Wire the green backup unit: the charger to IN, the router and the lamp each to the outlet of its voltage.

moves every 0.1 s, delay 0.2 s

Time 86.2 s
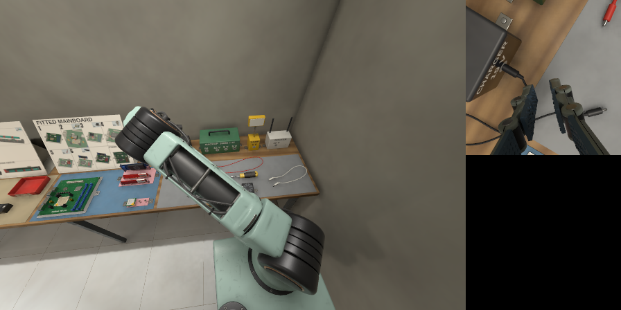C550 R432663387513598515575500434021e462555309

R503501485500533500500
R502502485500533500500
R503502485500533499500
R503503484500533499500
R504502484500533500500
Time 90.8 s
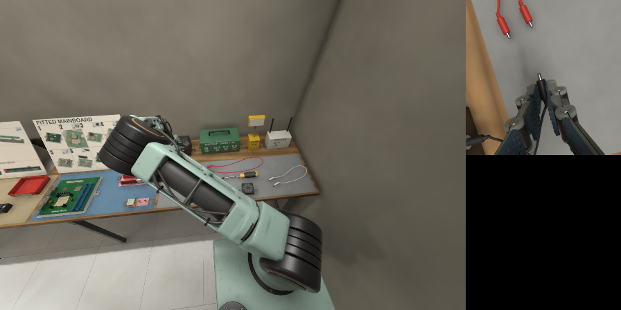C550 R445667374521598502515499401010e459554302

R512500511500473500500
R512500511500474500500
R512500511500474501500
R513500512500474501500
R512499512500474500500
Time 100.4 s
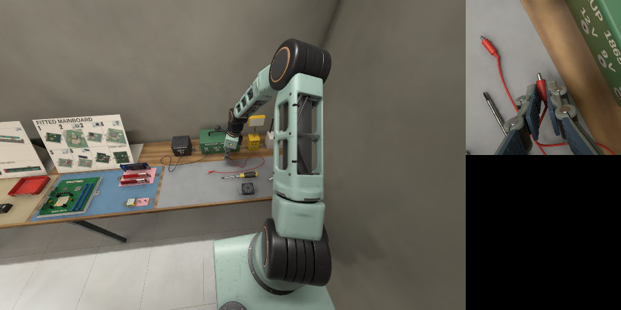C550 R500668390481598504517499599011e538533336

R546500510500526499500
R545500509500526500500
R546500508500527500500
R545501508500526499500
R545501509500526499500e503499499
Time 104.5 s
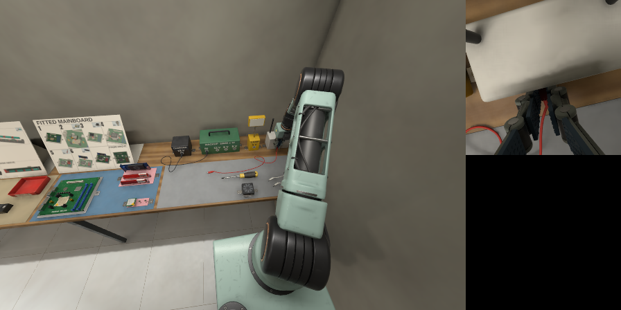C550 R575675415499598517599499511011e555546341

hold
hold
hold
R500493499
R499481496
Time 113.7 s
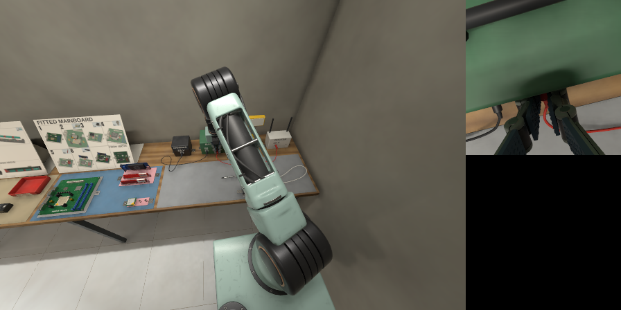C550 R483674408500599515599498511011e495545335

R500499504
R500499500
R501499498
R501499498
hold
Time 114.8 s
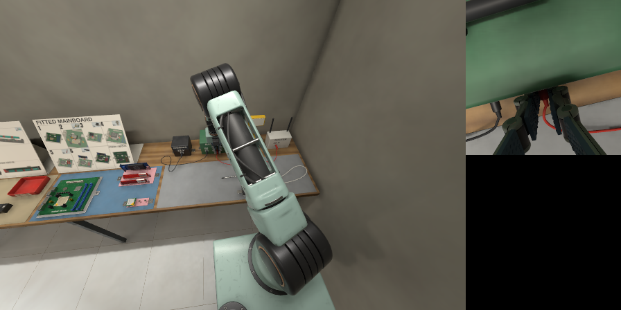C550 R483674406499598518599499511019e496543333

R502482496
R512475490500494500500
R526477482500485500500
R538484477500477500500
R543490476500471501500
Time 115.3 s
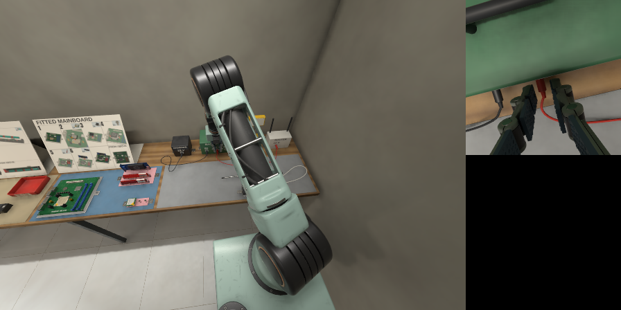C550 R484669405499598518599499512022e498537330

R544496477501468501500
R541499479501468501500
R538500480500467500500
R537501482500467501500
R537502481500467501500
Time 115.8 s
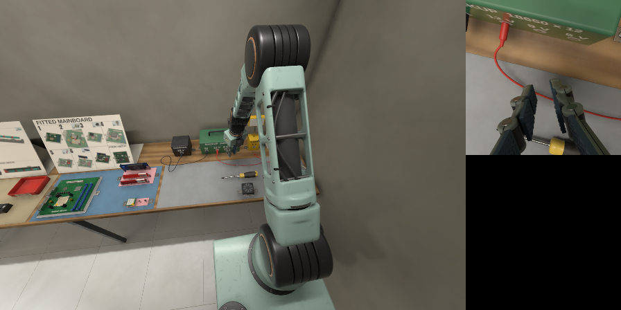C550 R505663392490598517582499557022e526524328

R536502482500467501500
R536502481500467501500
R537502482500467501500
R538502481500467501500
R539503480500467502500e535508492
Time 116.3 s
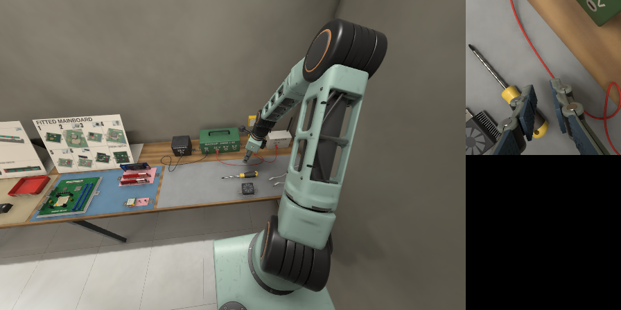C550 R526664381480598506528499596022e553525325

R542504478499468502500e533508491
R544504477499469501500
R540504479500474500500
R534503482500481500500
R522502488499488500500
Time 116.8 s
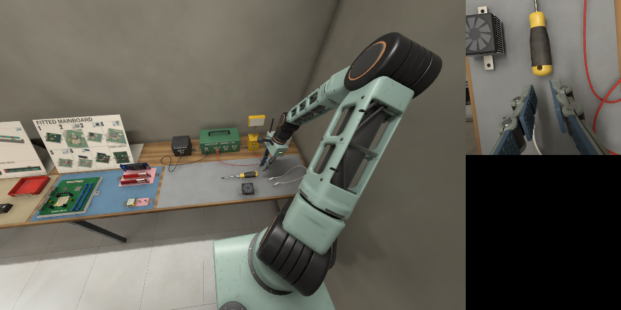C550 R546665370477597494474500597022e572529320

R513501494499494500500
R505501498500498500500
R502501499
hold
hold
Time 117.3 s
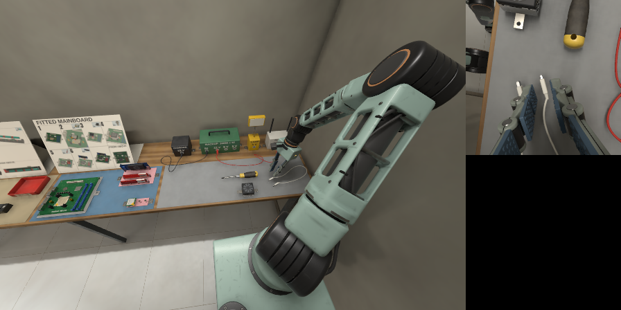C550 R559667363479597487450500586022e579530317

hold
R502505497506500503490
R504511494511500507500
R505513493514501509500
R503512495516501509500
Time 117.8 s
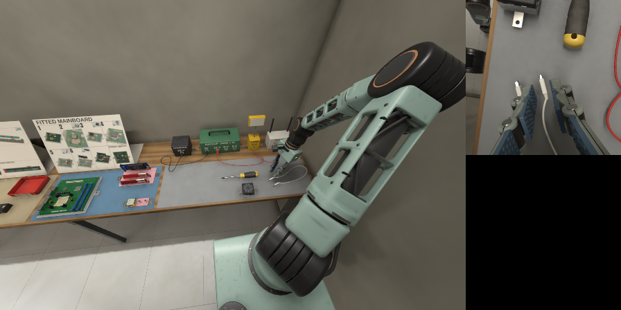C550 R560668362476597493449494586020e581530315

R502512495516500508500
R503513496515500508500
R503515498512501507500
R502517498508501505500
R500515498
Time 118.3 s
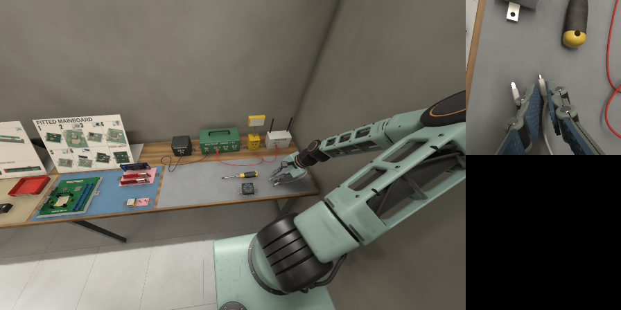C550 R561675359463591517453466581012e600538299

R500511499
R500505500
hold
R500503500
hold
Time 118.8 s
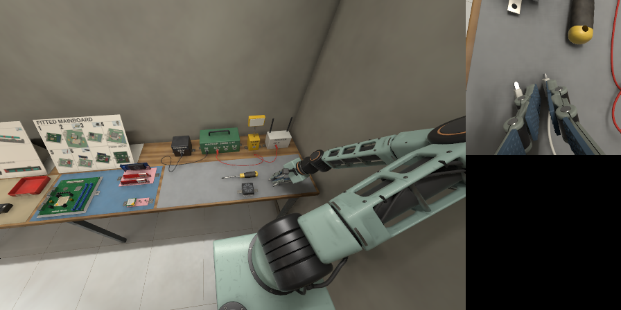C550 R561681359459588524455458579012e607547295

hold
hold
hold
R500503500
R500502501
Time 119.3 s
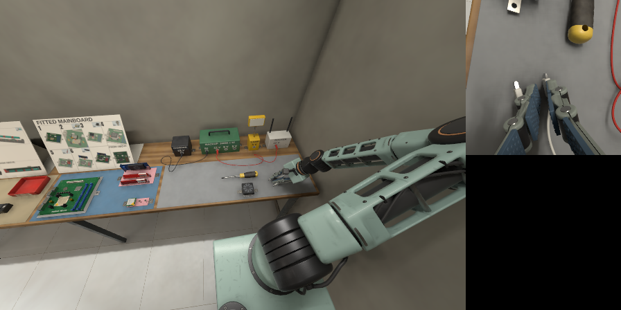C550 R562681359459588524455457578012e607547295

R499501502
R497501504
R497501505
R497502505
R497502504
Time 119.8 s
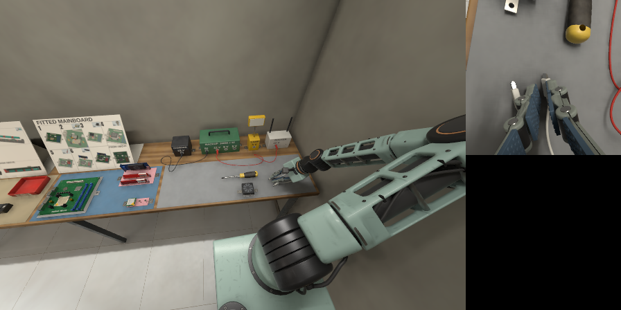C550 R561680360459588524455458579012e607547296

R497503504498500499500
R497504505492500496500
R497503506486500493500
R497503506483500490500
R496504505483500490500
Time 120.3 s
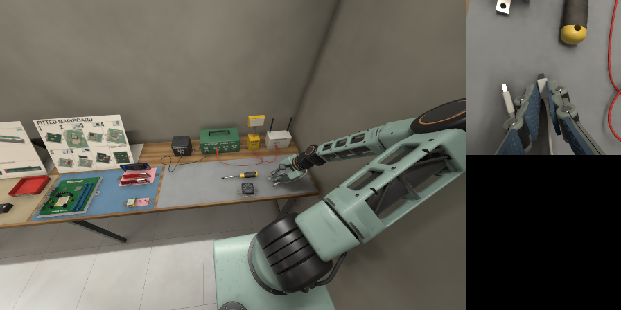C550 R560681363462591517453465581013e603545302

R497504504483500490500
R498502503484500491500
R498502502491500494500
R499501501
hold
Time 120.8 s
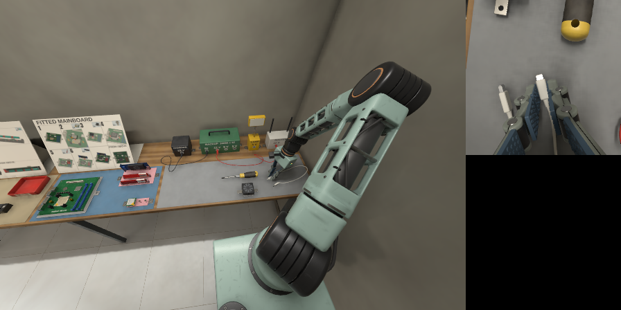C550 R559682364478597490450498587013e581540324

hold
R500500500500500500494
R500500500500500500494
R500500500500500500494
hold
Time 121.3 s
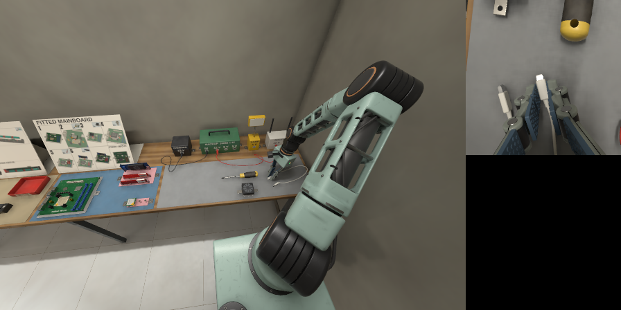C550 R559682365480597488450501587012e579540326

hold
hold
R500493500500501500500
R499481501500502500500
R498473503500508500500
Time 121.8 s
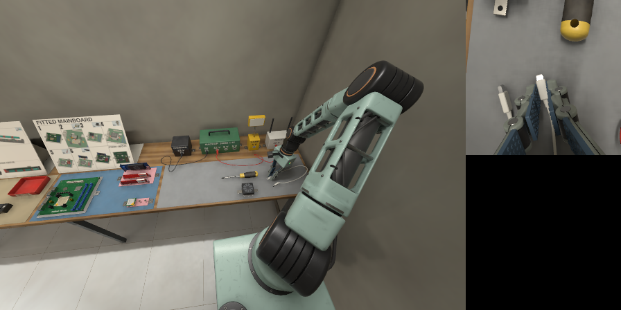C550 R559682365480597488450501587011e579540326

R496472507499518500500
R494476512499525500500
R492484516500527500500
R490492518500527501500
R490497518500527501500
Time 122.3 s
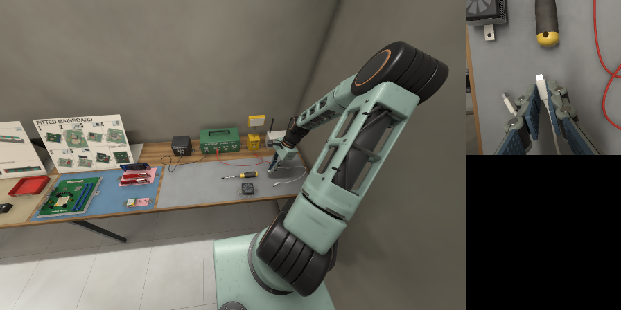C550 R557669369478597494478501597011e575531320

R491499518500527500500
R491500517500526500500
R491500517501526500500
R492500517501527500500
R491500517501527500500
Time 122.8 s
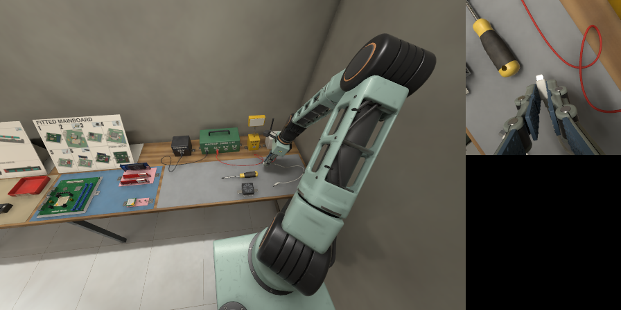C550 R552668379477597506528500596011e569529322

R491500517500527500500
R492500516500526500500
R492500517500527500500
R491500517501527500500
R490501519501527500500
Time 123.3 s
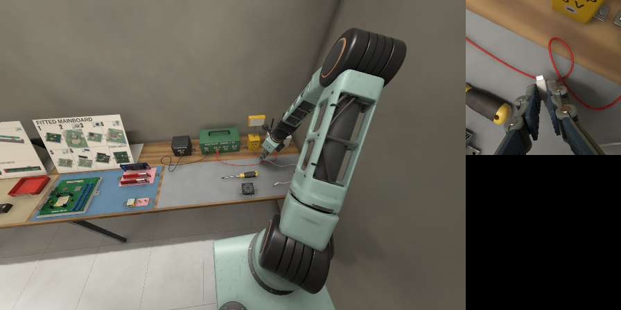C550 R548667387482597517568500574012e559527325

R491503520501526500500
R491507521500526500500
R491510520500524500500
R492513520500520499500
R495513516501514499500e472515513
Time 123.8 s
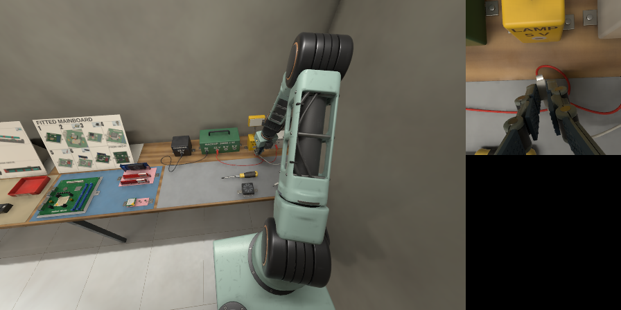C550 R542669399494597525596499528012e543528331

R497510510
R499505505
hold
hold
R499500499
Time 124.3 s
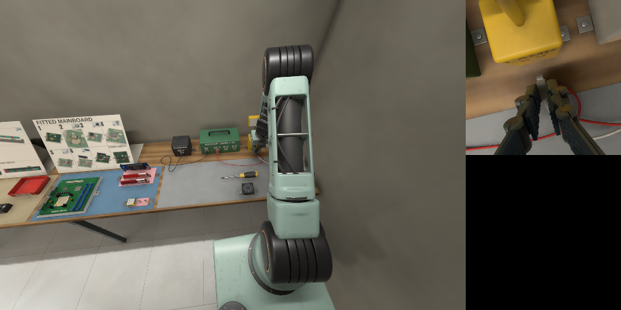C550 R541674405499596526599498511012e532534337

hold
hold
R500500506497501501500
R500500510495501501500
R500501511496501500500
R500500509
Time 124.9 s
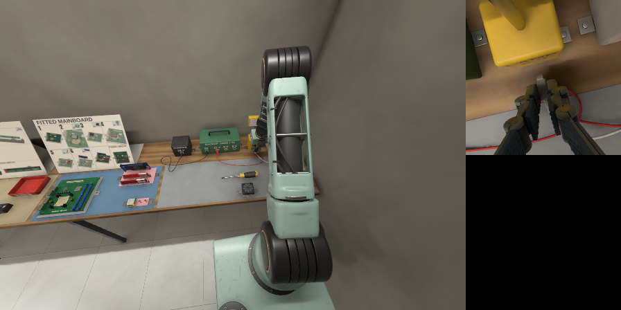C550 R540674406498597525599499511012e532535338

R500500508
R499500508
R499501508
R499501510
R498501513
